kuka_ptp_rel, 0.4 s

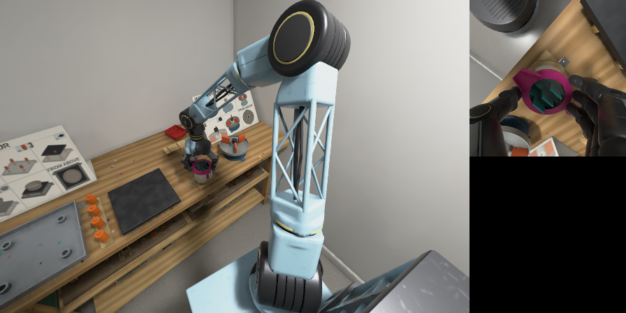R joints 39 29 49 117 148 -45 157, 633 14 102, 4 1 -100, 61 79 3, 93, tips 0 -59 176, 30 47 178, 0 57 178, -30 50 178. Torso joints 452. Base. Camera 12 164 757, 63 -34 -70, -48 -88 0

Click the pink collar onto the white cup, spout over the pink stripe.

PTP_REL {A1 -0.57, A2 0.59, A3 -0.65, A4 0.14, A5 -0.65, A6 0.61, A7 0.50}
GRIP(77.7)
